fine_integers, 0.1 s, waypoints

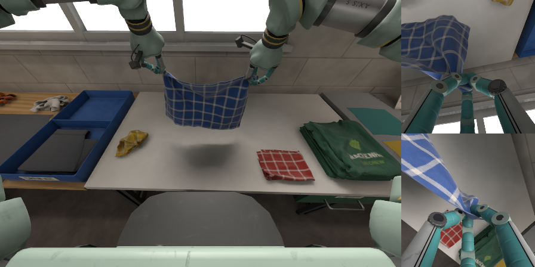R 584 -198 1181, 36 -3 -93, 41 -89 19, 0, tips 0 -5 147, 8 6 148, -6 3 148. L 601 157 1215, 43 3 -90, -28 95 -10, 0, tips 0 5 148, 4 -4 148, -9 -7 149. Base. Head 0 49. Camera 105 0 1428, 66 0 -75, 0 -100 0
58416,-19820,118094,28978,6881,5360,0,0,-545,14736,829,617,14816,-600,277,14773,60059,15656,121491,-4166,26646,-533,0,0,476,14816,356,-441,14755,-864,-702,14922,0,0,0,-1,8490

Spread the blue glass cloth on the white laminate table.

59157,-20810,119791,28407,7316,5091,2396,0,1601,13356,-1957,-1110,12651,1971,-1179,12636,60287,14978,120125,-4813,26391,-980,2864,0,-1891,13340,-2198,1284,12605,2052,1224,12689,-1,-12,0,93,8466
